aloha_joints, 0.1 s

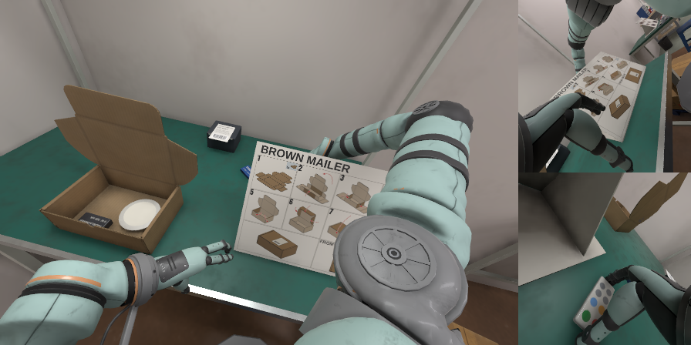R joints 82 106 -122 90 -15 44 58, 377 -526 790, 1 0 -100, 68 73 1, 81, tips 13 -13 102, 18 91 103, 3 93 104. L joints 47 11 -45 123 83 -86 14, 286 -138 910, -6 -37 -93, 13 92 -38, 81, tips 13 9 104, 18 -86 105, 3 -89 105. Torso joints 189. Base. Head -46 35. Camera 155 -65 1313, 45 -58 -68, -70 -70 14
[0.826, 0.192, -0.783, 2.151, 1.454, -1.504, 0.238, 1.00, 0.013, 0.009, 0.104, 0.018, -0.086, 0.105, 0.003, -0.089, 0.105, 1.439, 1.845, -2.133, 1.565, -0.270, 0.776, 1.009, 1.00, 0.013, -0.013, 0.102, 0.018, 0.091, 0.103, 0.003, 0.093, 0.104, 0.189, 0.000, 0.000, 0.000, -0.798, 0.619]

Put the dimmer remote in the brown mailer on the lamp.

[0.827, 0.192, -0.783, 2.151, 1.454, -1.504, 0.239, 1.00, 0.012, 0.009, 0.103, 0.018, -0.088, 0.105, 0.003, -0.089, 0.105, 1.438, 1.842, -2.135, 1.563, -0.274, 0.774, 1.013, 0.92, 0.013, -0.010, 0.103, 0.018, 0.087, 0.105, 0.003, 0.087, 0.105, 0.189, 0.000, 0.000, 0.000, -0.795, 0.619]
